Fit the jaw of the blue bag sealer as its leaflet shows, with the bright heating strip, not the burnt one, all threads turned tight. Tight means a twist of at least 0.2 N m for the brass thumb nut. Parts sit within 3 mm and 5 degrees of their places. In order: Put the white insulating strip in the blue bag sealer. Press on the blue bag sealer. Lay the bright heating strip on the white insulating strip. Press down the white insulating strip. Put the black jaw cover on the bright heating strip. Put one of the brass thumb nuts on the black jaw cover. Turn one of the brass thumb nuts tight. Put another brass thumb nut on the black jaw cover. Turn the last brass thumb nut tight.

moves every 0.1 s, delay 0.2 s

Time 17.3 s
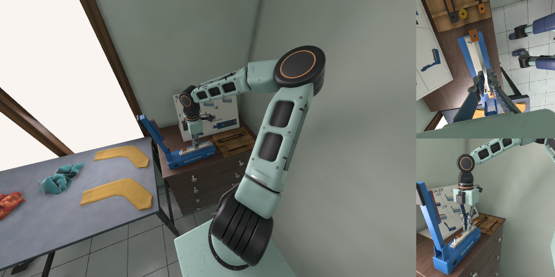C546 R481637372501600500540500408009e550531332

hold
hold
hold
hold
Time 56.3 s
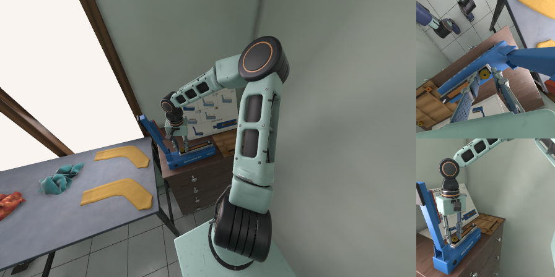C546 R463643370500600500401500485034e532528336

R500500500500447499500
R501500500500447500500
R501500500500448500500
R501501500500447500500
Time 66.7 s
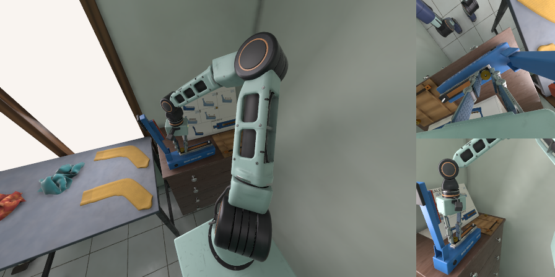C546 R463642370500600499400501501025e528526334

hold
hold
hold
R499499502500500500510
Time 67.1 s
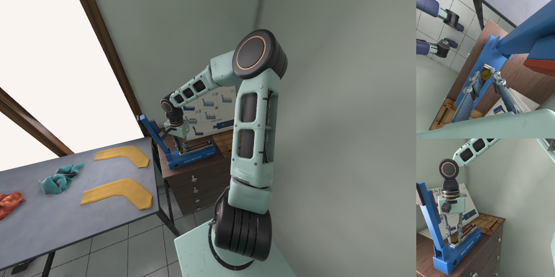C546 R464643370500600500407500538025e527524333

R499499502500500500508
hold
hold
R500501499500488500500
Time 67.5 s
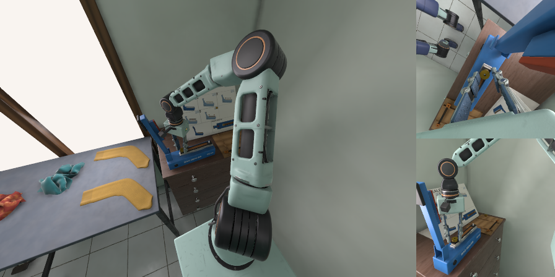C546 R463642370500600500408501538034e526525333

R500501500500468500500
R501500500500455500500
R501500500500451500500
R500500500500451500500
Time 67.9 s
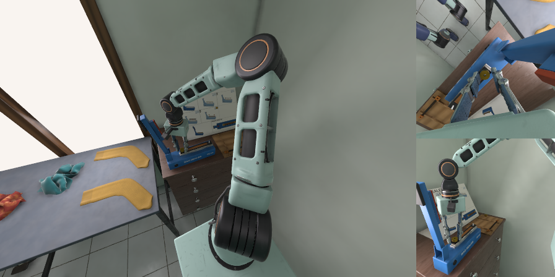C546 R463643370500600500400500507034e529526334

R500500500500451500500
R500500500501451500500
R500500500501451500500
R500500500500451499500
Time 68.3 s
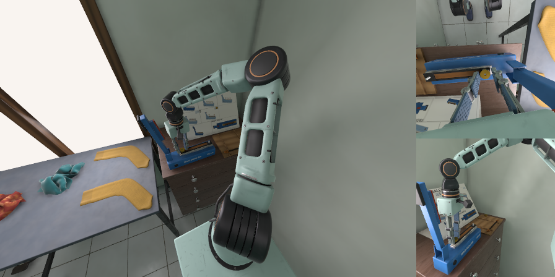C546 R463642370500600500423500437034e535533339

R500501501500451499500
R500501501500451500500
R500500500500451500500
R501500500500451499500
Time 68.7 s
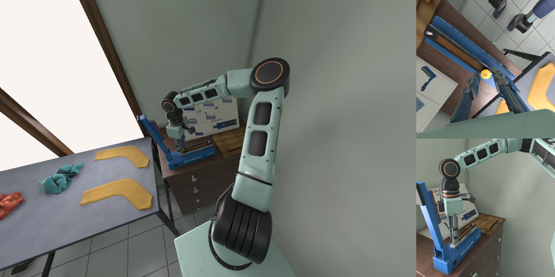C546 R463643370500600500486500401034e540540343

R500500500501451499500
R500500500501450500500
R500500499500451500500e507518507
R500500499500462499500
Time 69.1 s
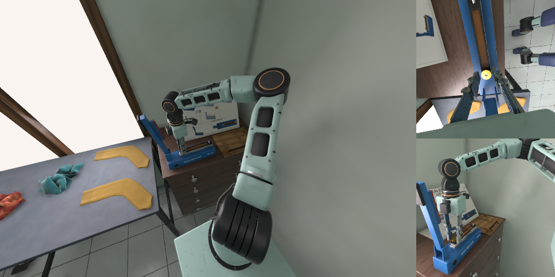C546 R463642370500600500557500418034e544547346

R500501500500482500500
R500500500500496500500
hold
R500500500500500500485
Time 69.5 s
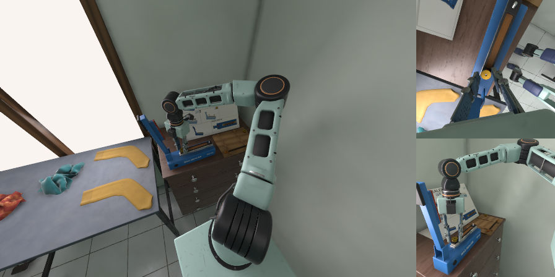C546 R463643370500600500587500451034e546552348

hold
hold
hold
hold
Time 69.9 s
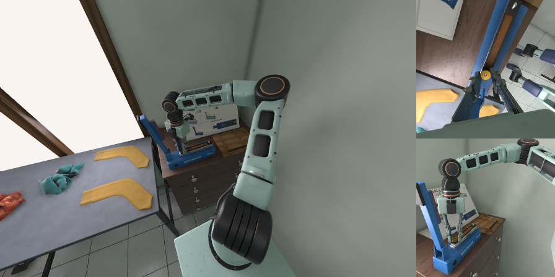C546 R463643370500600500587500451026e546552348

hold
R499500500500512500490
R499500500500533500500
R499500500500548500500
R499500501500552501500
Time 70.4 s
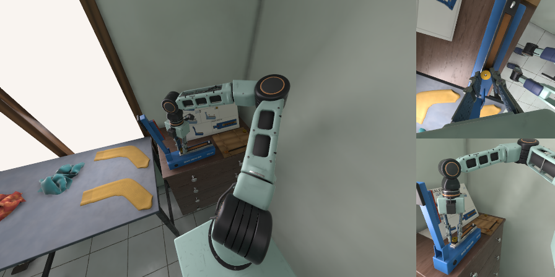C546 R463643370500600500583500445025e546551348

R499500501500552501500
R499500501500553501500
R498500501500553500500e491485493
R498500501500552500500
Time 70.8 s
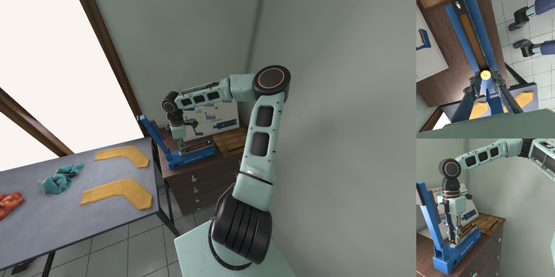C546 R463643370500600500523500403025e543544345

R498500501500552501500
R498500501500552501500
R498500501500553501500
R498500501500553501500
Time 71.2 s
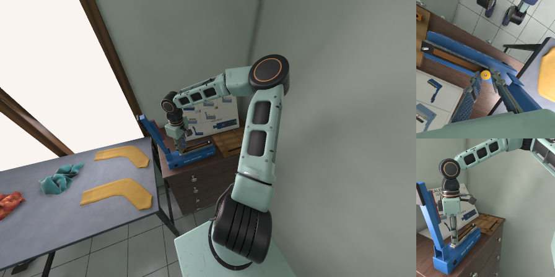C546 R463642370500600500447500415025e538537341

R499500501500541501500
R499500500500520500500
hold
hold
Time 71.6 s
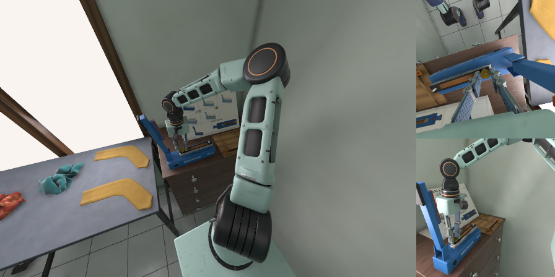C546 R463642370500600499404499471026e534531337

hold
hold
R499500499500501500510
hold
hold
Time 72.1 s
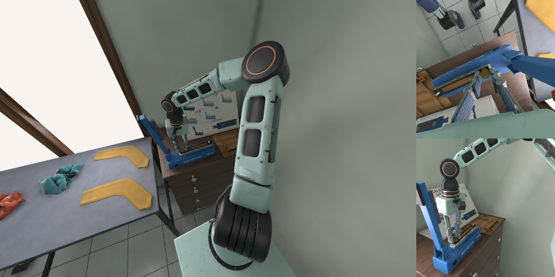C546 R463642370500600500403500476026e533530337

hold
hold
hold
R503489501500499500500
R508479504500498500503
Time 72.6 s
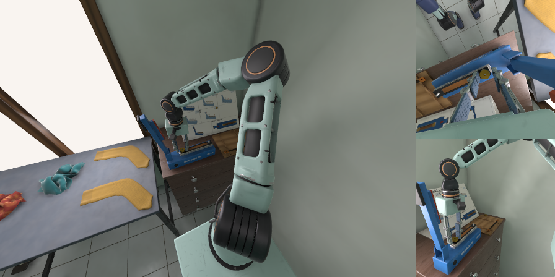C546 R463642370500600500403500477036e533530337

R522481513500494500500
R537490522500491500500
R545497527500489500500
R547500528500488500500
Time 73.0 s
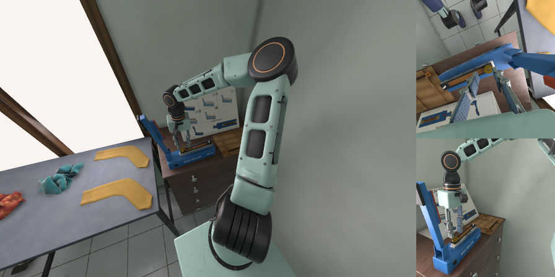C546 R468636373500600500404500473039e537528334

R546501527500488499500
R547501527500489499500
R547501528500489499500
R547501527500489499500
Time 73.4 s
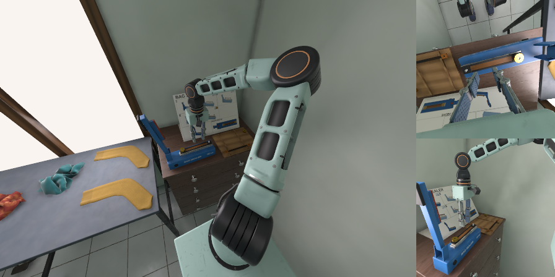C546 R487635385500600500410499456039e550532333

R547502527501488499500
R546501527501488500500
R546501527500489499500
R547501528500489499500
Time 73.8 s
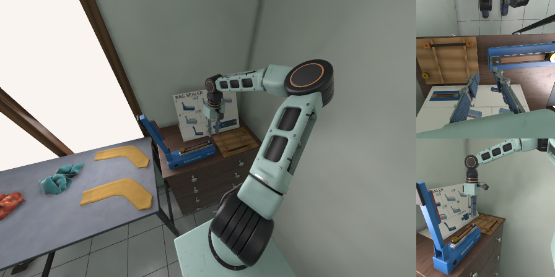C546 R508636397500600500419500441039e561539332

R546502528501489499500
R546501527501489499500
R547501527500488499500
R546502526500488500500
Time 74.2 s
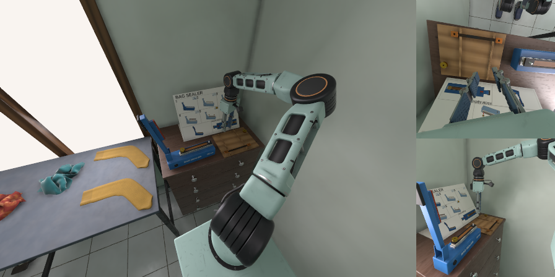C546 R528636409499600500431499428039e567546333

R545504526501489499500
R544506526501489499500
R538518523501489499500
R530529518501489499500
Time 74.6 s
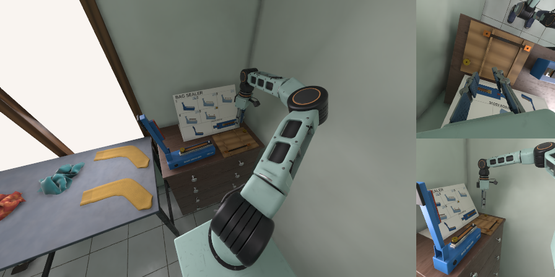C546 R548637421499600499444499417039e569556337

R517529511501491499500
R505523505501494499500
R500513502
R500506501
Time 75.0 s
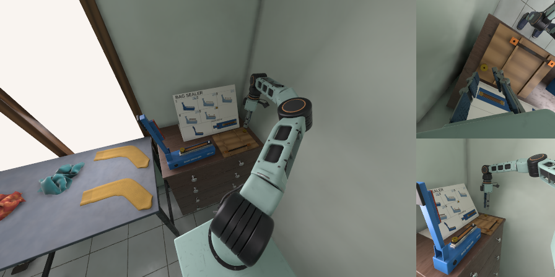C546 R561647429499600499458499409039e568568342

R500502500
hold
hold
hold
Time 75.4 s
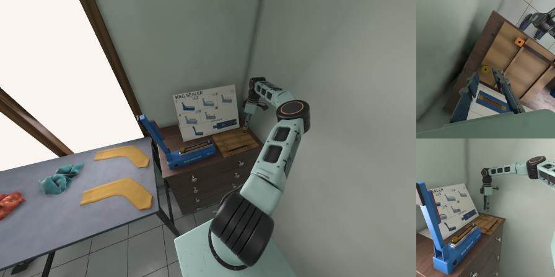C546 R562651430500600500460500408039e569569343

hold
R499507501
R499515501
R500519501
R500518500
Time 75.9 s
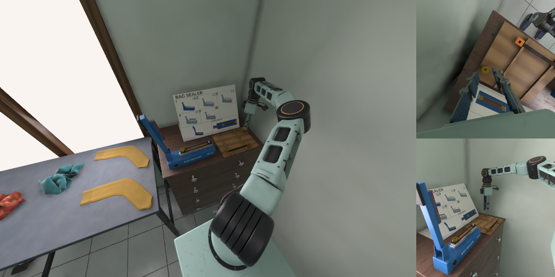C546 R562652430500600500460500408039e569570343

R499515500
R499512500
R500507500
hold
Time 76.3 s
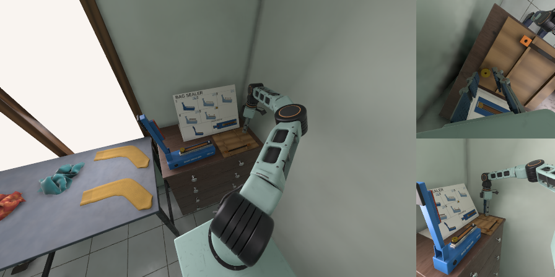C546 R562659430500600500460500408039e569574344

hold
R500499500500500500479
hold
R500500500
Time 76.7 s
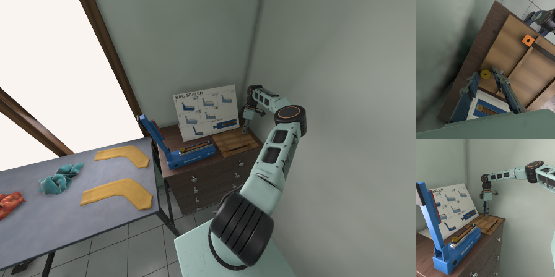C546 R561661430500600500460500408039e569575344

hold
hold
hold
R500498500500499500490
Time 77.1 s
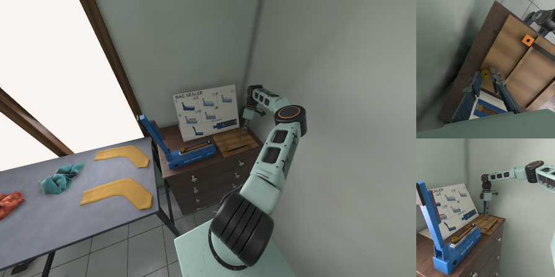C546 R561661430500600500460500408025e569575344

R500488500500498500500
R500475500500496500500
R500461499500491500500
R497452498500486500500
R489452492500483500500
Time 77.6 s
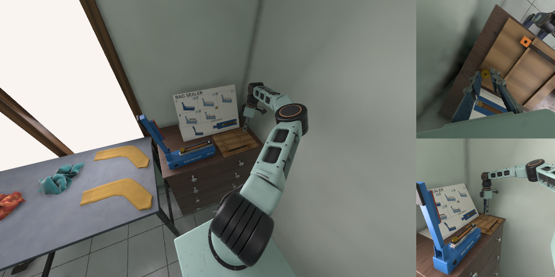C546 R561656430500600500463500407025e569572343

R479458485499483500500
R467473478499483500500
R459488472499483500500
R457498470499483500500
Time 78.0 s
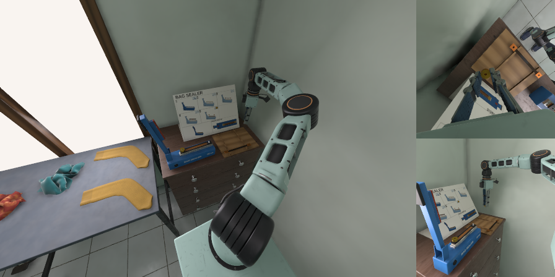C546 R557636426500600501486501401025e569561339

R456501470499482501500
R456502470499483501500
R456503469499483501500
R455503469500483501500
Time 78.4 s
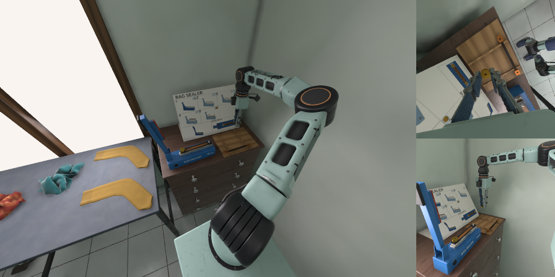C546 R539633413501600500513500401025e572553333

R456502469500483501500
R455502469499482501500
R456502470499483501500
R457503471499484501500
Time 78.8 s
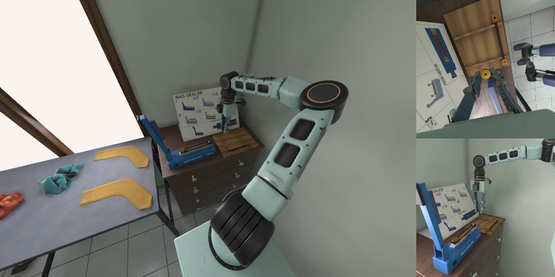C546 R519634399501600501538501408025e572548330

R459502471499484500500
R468501478500487500500
R479501486500492501500
R489501493499496501500
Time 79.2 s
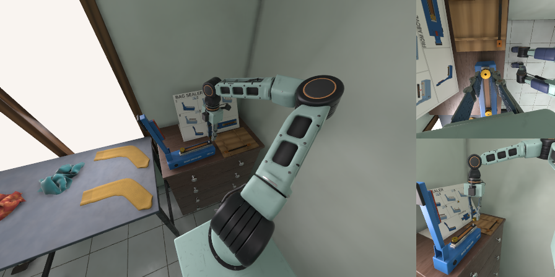C546 R501635386501600500560500420025e568546332

R495500497
hold
hold
hold
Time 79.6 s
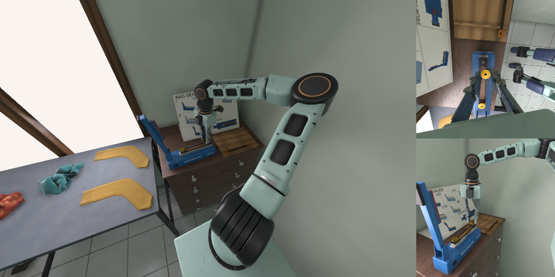C546 R495636382500600500566500425025e566545333

R500500500500499500500
hold
R500500500500500500500
hold
hold
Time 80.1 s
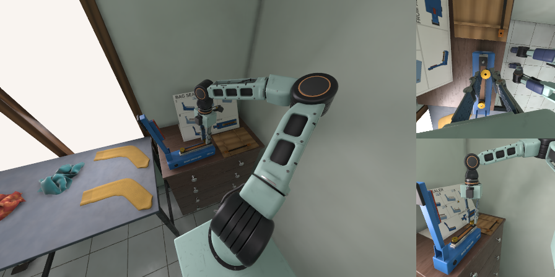C546 R495636381500600500567500426025e566545334

R507500506
R513501512
R513503511
R509505507
R504506503
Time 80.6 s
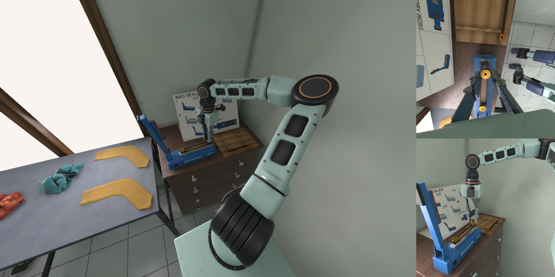C546 R498636385500600500567500426025e567546333

R501507501
R499509500
R499509500
R500506500
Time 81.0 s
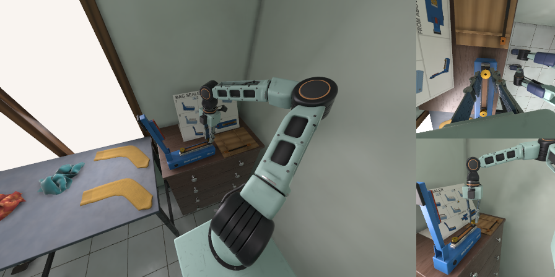C546 R500639386500600500567500426025e568548334

hold
hold
R500502500500521500500
R500502500500543500500
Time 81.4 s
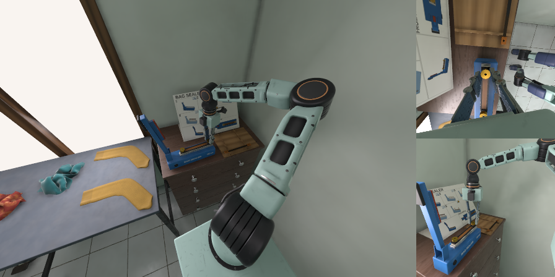C546 R500640386500600500567500426025e567549335

R500502500500550500500
R500501500500551500500
R500501500500551501500
R500501500500551501500
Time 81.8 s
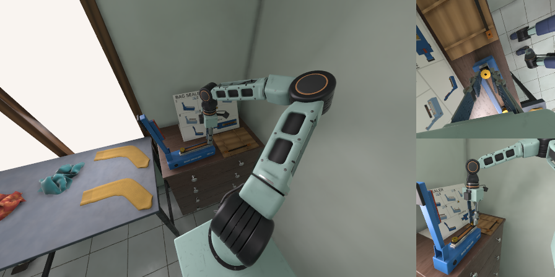C546 R500640386500600500514500401025e564544334

R500501500500551500500
R500501500500551500500
R500501499500550500500
R500501499500551500500
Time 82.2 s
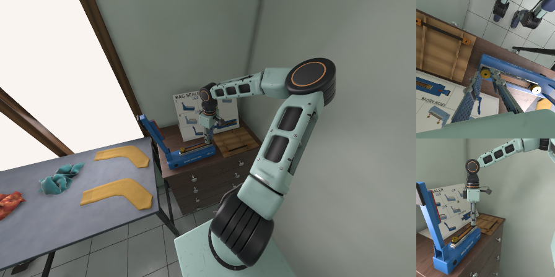C546 R500640386500600500441500420025e559537331

R500501499500550500500
R500501499500550501500
R500501499500550501500
R500501499500550501500
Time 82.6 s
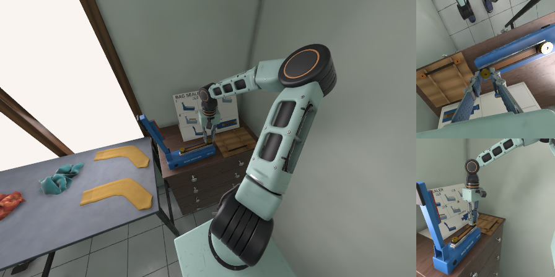C546 R500641386500600500401500484025e553530329

R500501499499550500500
R500501499499550500500
R500501499500551501500e491494498
R500501499500550501500e499499500
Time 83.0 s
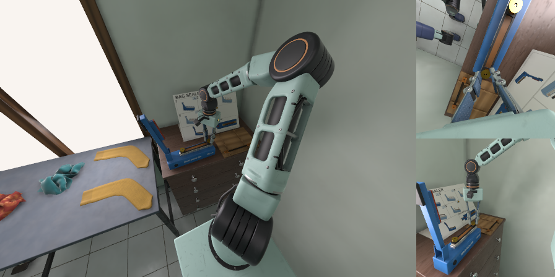C546 R500641386500600500418500557025e546525327

R500500499500551501500e502502501
R500500499500550500500e498500500
R499500499500550500500
R499500499500550501500
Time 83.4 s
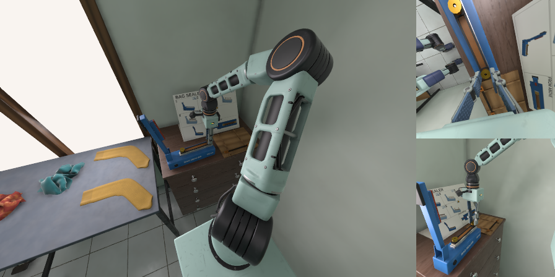C546 R500641386500600500481500598025e544523326

R499500499500550501500
R499500499500547500500
R499500499500530500500
hold
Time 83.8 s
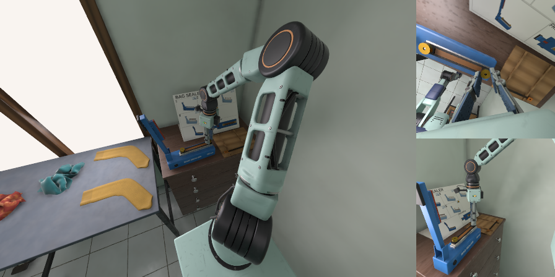C546 R500641386500600500553500585025e539520325

R500500499500501500500
hold
R499500499499500500510
R499500499499499500509
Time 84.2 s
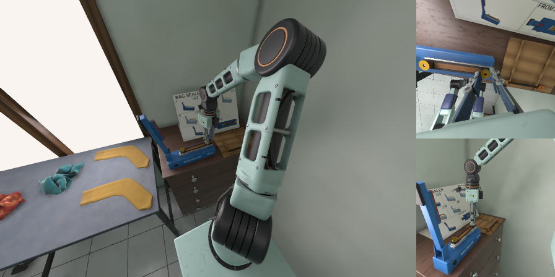C546 R500641386500600500568500574025e536519324

R500500500500499500500
hold
R500500500500496500500
R500500500500478500500
